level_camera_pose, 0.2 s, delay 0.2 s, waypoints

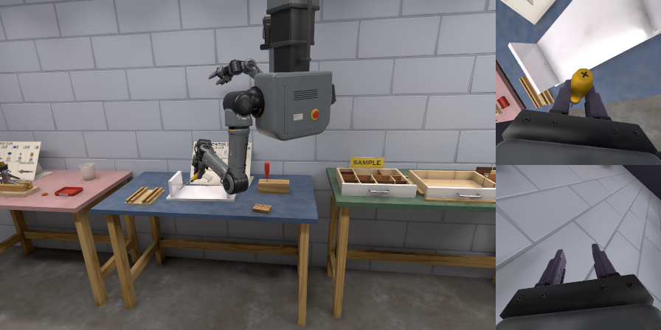R -213 60 1877, -70 31 64, -66 -61 -43, 50. L -307 570 1542, -29 90 32, 58 43 -69, 28. Base. Camera 748, -1 32 95, 100 4 0
R447515719430531564434439457050 L423643636471590532558543431028 B500500500

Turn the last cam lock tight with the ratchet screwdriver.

R438526713425539553434457438050 L423643635471590532558543431000
